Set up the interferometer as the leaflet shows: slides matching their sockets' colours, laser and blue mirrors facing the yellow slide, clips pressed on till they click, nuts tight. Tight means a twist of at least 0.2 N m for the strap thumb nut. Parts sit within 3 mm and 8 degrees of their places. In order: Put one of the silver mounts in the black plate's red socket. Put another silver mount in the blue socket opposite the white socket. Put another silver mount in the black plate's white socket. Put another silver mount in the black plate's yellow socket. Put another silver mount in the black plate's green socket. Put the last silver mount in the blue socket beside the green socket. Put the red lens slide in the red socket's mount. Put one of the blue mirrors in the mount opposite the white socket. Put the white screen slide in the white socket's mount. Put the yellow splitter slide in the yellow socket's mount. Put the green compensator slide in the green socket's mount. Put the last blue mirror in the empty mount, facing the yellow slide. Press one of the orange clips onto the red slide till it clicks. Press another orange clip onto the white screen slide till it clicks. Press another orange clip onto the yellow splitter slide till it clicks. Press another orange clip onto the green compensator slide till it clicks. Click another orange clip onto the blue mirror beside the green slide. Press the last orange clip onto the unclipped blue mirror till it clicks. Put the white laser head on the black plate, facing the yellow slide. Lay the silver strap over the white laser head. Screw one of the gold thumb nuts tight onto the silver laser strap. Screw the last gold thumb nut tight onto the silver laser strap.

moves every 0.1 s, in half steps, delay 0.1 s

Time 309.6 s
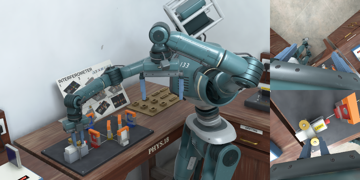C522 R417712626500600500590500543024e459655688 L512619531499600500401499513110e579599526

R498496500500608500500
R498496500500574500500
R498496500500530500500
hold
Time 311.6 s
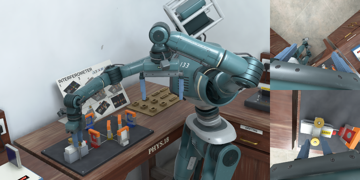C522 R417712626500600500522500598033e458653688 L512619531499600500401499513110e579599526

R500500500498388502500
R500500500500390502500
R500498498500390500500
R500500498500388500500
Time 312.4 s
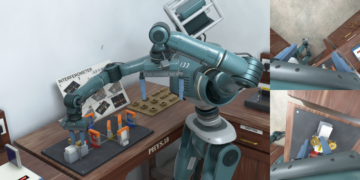C522 R417712626500600499401500513033e458651689 L512619532499600500401499513110e579599526

R500500500500388500500
R500500500500390500500
R500500500500390500500
R500500500500390500500
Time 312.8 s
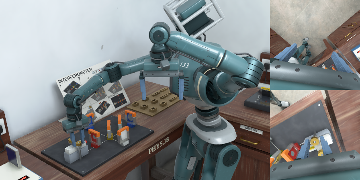C522 R417712626500600500424500435033e458650689 L512619531499600500401499513110e579599526

R500500500500388500500
R500500500500388500500
R500500500500390500500
R500500500500390500500
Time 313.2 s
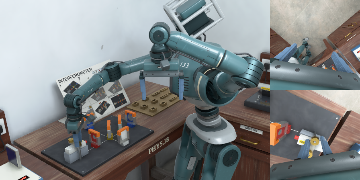C522 R417712626500600500498500400033e458649688 L512619531499600500401499513110e579599526

R500500500500388500500
R500500500500406500500
R500500500500450500500
R500500500500484500500
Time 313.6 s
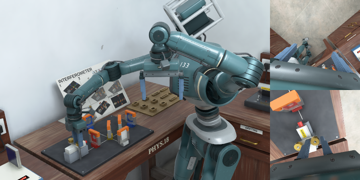C522 R417712626500600500569500427033e458649688 L512619531499600500401499513110e579599526

hold
hold
R500500500500502500467
hold
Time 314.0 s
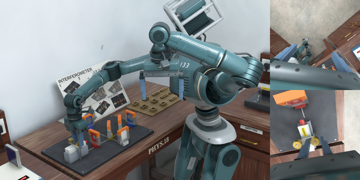C522 R417712626500600500574500433033e457649688 L512619531499600500401499513110e579599526

hold
hold
R500500500500518500500
R500500502500560500500
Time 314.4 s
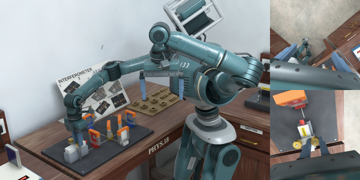C522 R417712626500600500573500432025e457649688 L512619531499600500401499513110e579599526

R500500502500596500500
R500500500500608500500
R500500500500610500500
R500500500500612500500
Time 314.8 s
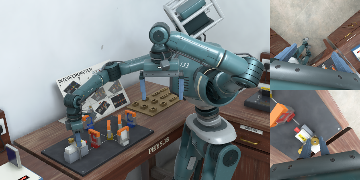C522 R417712626500600500522500402025e458649689 L512619531499600500401499513110e579599526

R500500500500612500500
R500500500500610500500
R500500500500610500500
R500500500500612500500
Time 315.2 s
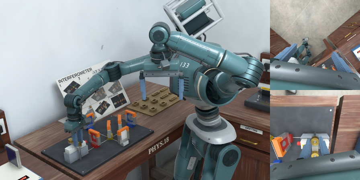C522 R417712626500600500442500418025e458650689 L512619532499600500401499513110e579599526

R500500500500612500500
R500498500500610500500
R500498500500610500500e502512500
R500498500500612500500
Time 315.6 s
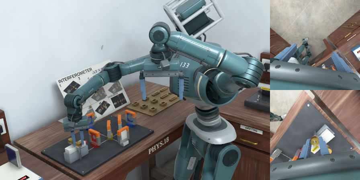C522 R417712626500600500401500488025e458650689 L512619532499600500401499513110e579599526

R500498500500612500500
R500498500500612500500
R500498500500610500500
R500498500498610500500
